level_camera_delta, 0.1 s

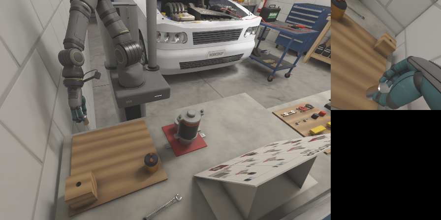R -302 431 428, 0 100 0, 10 0 -100, 19, tips 13 24 104, 18 54 105, 3 56 106. Base. Camera 1379, 3 67 74, 100 -4 0

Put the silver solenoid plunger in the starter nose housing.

R512463496500505500485t501512496i499493498m501494498 B500500500
